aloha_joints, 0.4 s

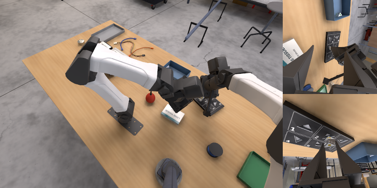R joints 48 36 77 41 97 14, 401 60 43, 39 25 -89, -54 84 0, 27. L joints 57 -26 136 38 122 -63, 297 166 139, 69 -8 -72, 66 -32 68, 75. Camera -105 47 634, 43 37 -82, 65 -76 0
[0.987, -0.455, 2.370, 0.668, 2.134, -1.108, 1.00, 0.834, 0.627, 1.338, 0.712, 1.692, 0.241, 0.36]

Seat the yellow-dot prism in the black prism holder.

[0.987, -0.455, 2.369, 0.669, 2.134, -1.108, 1.00, 0.834, 0.622, 1.353, 0.694, 1.700, 0.239, 0.34]
